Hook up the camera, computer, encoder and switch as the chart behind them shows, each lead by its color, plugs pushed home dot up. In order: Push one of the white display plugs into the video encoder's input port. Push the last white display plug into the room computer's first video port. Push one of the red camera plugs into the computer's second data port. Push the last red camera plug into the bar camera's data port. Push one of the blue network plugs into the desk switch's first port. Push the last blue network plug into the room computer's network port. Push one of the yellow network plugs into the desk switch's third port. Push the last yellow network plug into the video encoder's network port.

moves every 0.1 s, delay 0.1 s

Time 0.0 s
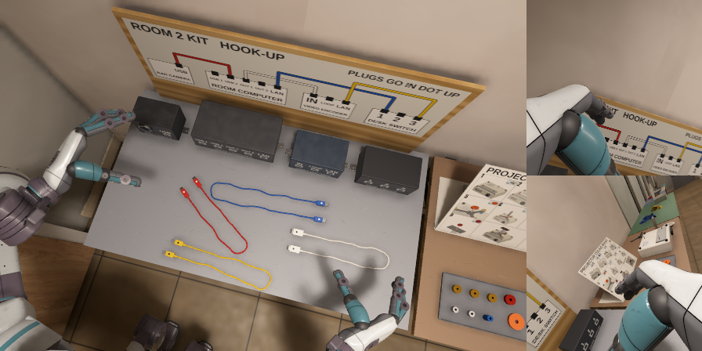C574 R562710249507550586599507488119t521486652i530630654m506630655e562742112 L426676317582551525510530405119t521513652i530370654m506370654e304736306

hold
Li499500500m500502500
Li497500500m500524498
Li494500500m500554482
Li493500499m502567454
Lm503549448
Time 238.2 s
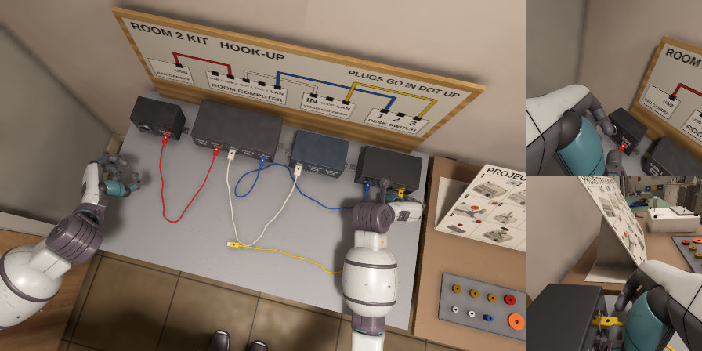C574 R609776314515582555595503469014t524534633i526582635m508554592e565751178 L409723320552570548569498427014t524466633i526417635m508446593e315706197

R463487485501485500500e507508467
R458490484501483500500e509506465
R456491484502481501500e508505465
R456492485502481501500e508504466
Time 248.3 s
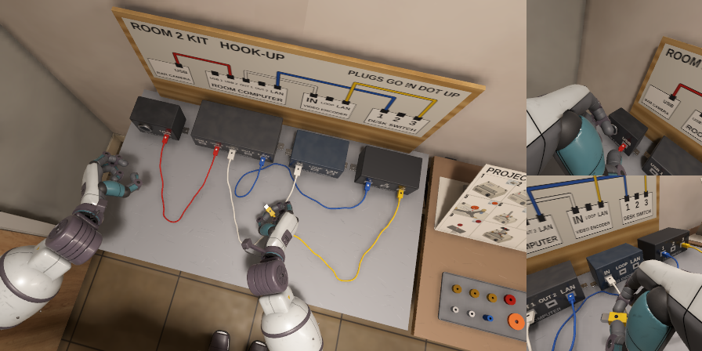C574 R506767302465575556585500553001t522543632i527574636m509555578e544764153 L409723319552570548569498428014t524466633i526417635m508446593e315706197

R531499515499520499500e502495526
R531499516499519498500e508493529
R531501515498519499500e506492529
R531503515498519499500e509490530
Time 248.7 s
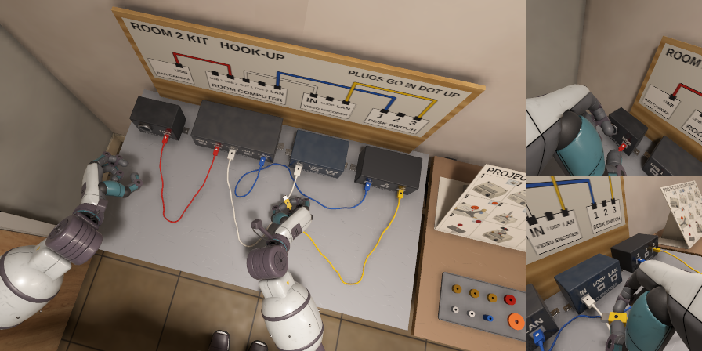C574 R521767309485577562597500524001t522543632i527574636m509555578e546762166 L409723319552570548569498428014t524466633i526417635m508446593e315706197

R530506515499520499500e506490530
R531510514498520499500e508489530
R530511514498519500500e503490529
R531510514498519500500e494492526
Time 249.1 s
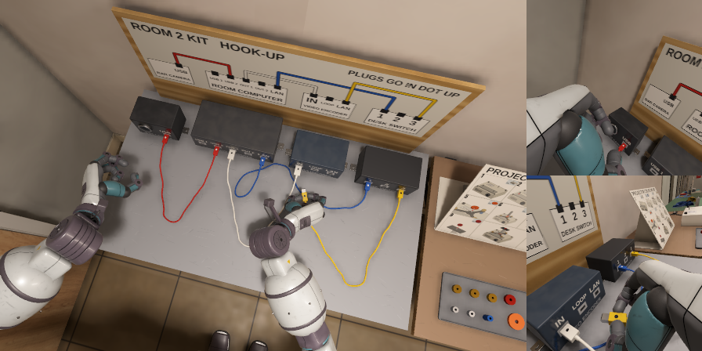C574 R535771315503578563600499496001t522543632i527574636m509555578e549757178 L409723319552570548569498428014t524466633i526417635m508446593e315706197

R530511514498519500500e486494525
R529511515499517500500e486493525
R526512515499515500500e487492524
R523513516499511499500e491492522
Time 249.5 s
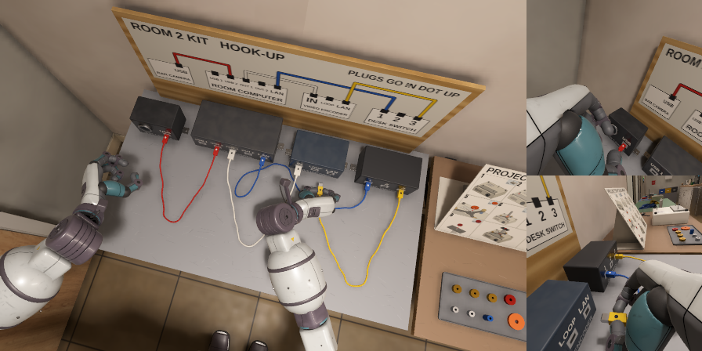C574 R546775320516579559597500474001t522543632i527574636m509555578e544755186 L409723319552570548569498428014t524466633i526417635m508446593e315706197

R518514517499507500500e495492519
R513514514
R508509511
R504505506
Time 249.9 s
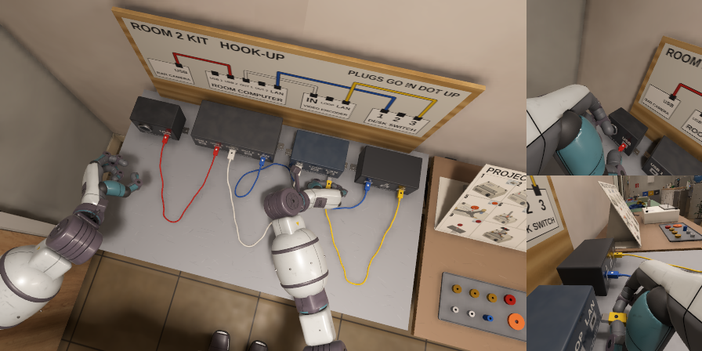C574 R553781327521580556594499465001t522543632i527574636m509555578e542752194 L409723320552570548569498428014t524466633i526417635m508446593e315706197

hold
hold
hold
hold
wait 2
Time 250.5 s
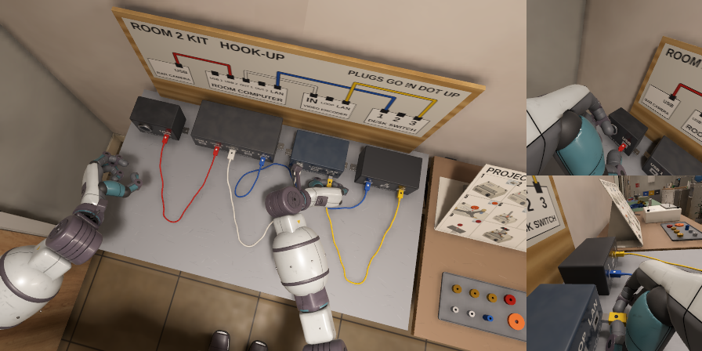C574 R554781328521580556594500466001t522543632i527574636m509555578e542751195 L409723319552570548569498428014t524466633i526417635m508446593e315706197

R499502502
R499503504500499501500
R499502504
R501501503500500501500
hold
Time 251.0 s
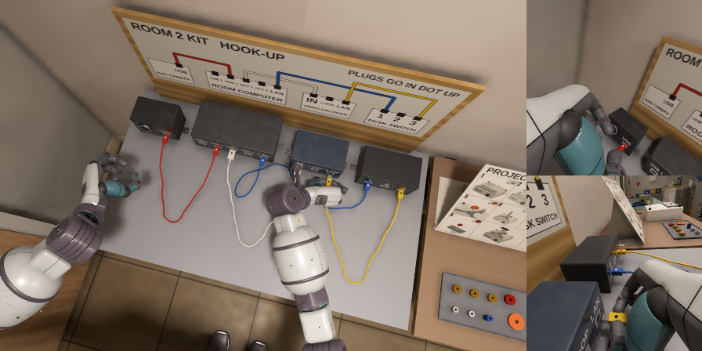C574 R554782329520580557594500466001t522543632i527574636m509555578e541751195 L409723319552570548569498428014t524466633i526417635m508446593e315706197

R500500501
hold
hold
hold
